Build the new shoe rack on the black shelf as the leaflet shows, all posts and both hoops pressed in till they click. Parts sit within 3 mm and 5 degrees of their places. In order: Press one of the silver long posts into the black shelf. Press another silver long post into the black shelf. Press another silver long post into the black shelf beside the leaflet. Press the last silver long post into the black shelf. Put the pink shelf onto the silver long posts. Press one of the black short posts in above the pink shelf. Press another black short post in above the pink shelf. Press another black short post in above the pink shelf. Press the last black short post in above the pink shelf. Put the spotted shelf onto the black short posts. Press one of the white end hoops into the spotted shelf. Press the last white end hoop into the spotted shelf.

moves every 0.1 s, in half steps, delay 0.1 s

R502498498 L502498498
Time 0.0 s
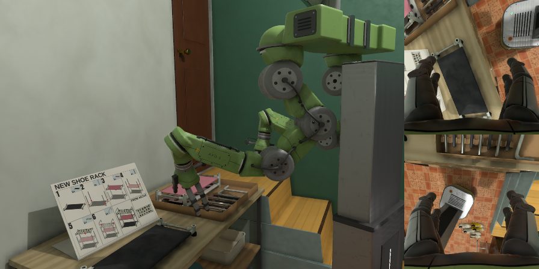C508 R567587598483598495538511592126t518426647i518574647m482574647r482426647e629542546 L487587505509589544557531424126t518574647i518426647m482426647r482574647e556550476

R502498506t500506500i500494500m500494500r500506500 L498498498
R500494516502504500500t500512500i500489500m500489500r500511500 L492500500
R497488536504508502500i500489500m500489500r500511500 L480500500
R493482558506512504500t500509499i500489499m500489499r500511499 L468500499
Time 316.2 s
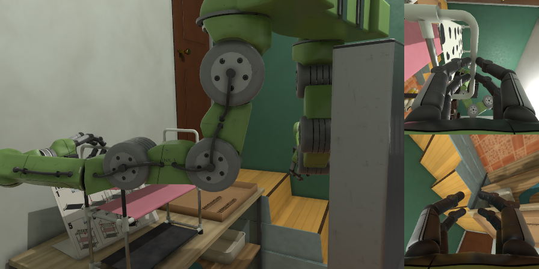C508 R613590582512587548416535459024t519480646i518520647m482520647r482480646e587548478 L421532470552499585499400500006t519514646i518492646m482491646r482514646e464528400

Lt500501499i500499499m500499499r500501499
Lt500502499i500498499m500498499r500501499
Lt500506500i500490500m500490500r500506500
Lt500507500i500490501m500490501r500506500
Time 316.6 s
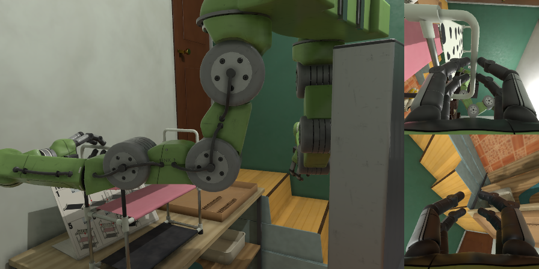C508 R613590582512587548416535459024t519480646i518520647m482520647r482480646e587548478 L421533470552499585499400500012t519518646i518490645m482489645r482517646e464528400

Lt500504500
Lt500499500i500496501m500496501r500501500
Lt500498500
hold
Li500499500
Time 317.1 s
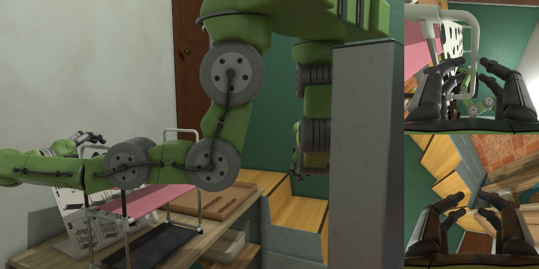C508 R613590582512587548416535459024t519480646i518520647m482520647r482480646e587548478 L421533470552500585499400500026t519521646i518480646m482480647r482521646e464528400

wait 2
L498498492
L494498484
L486496472
L481492464
L479478462
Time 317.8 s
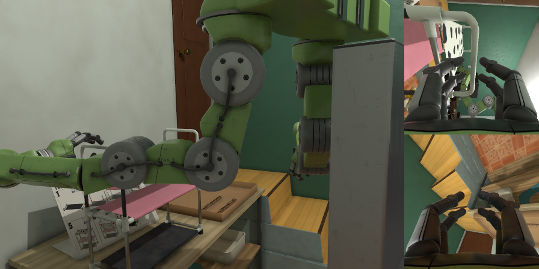C508 R613590582512587548416535459024t519480646i518520647m482520647r482480646e587548478 L419533467552500585499400500026t519521646i518479646m482480647r482521646e463527399

L483460464t500503500i500496500m500496500r500503500
L488436474t500507500i500493500m500492500r500507500
L494418484m500493500
L498414490
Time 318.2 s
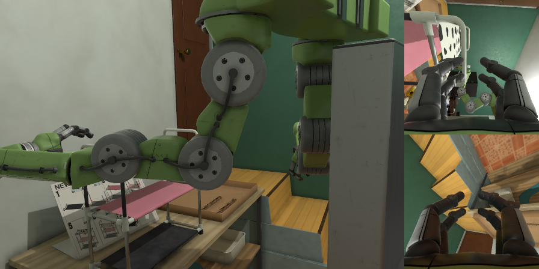C508 R613590582512587548416535459024t519480646i518520647m482520647r482480646e587548478 L415525460552499586499400500031t519524646i518477646m482477647r482524646e459523397

L500424494
L500446496
L500466496
L500486498
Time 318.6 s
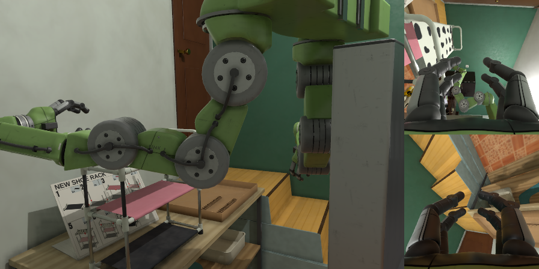C508 R613590582512587548416535459024t519480646i518520647m482520647r482480646e587548478 L415510459552500585499400500040t519528646i518473646m482472647r482528646e458516396

L502494498
hold
hold
hold
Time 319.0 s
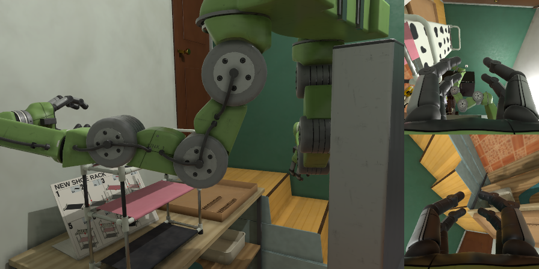C508 R613590582512587548416535459024t519480646i518520647m482520647r482480646e587548478 L414508459552500585499400500040t519528646i518472646m482472647r482528646e458516396

hold
hold
hold
hold
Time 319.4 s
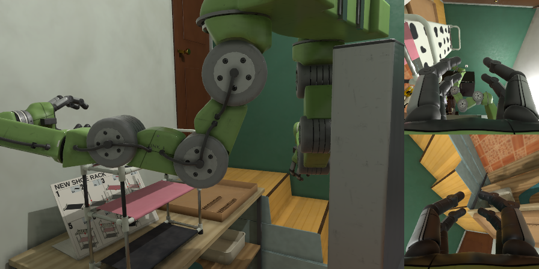C508 R613590582512587548416535459024t519480646i518520647m482520647r482480646e587548478 L414508459552500585499400500040t519528646i518472646m482472647r482528646e458516396

hold
hold
hold
hold
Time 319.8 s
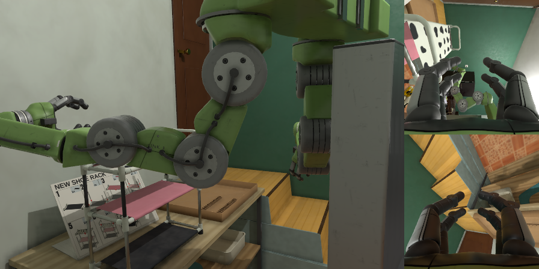C508 R613590582512587548416535459024t519480646i518520647m482520647r482480646e587548478 L414508459552500585499400500040t519528646i518472646m482472647r482528646e458516396

done
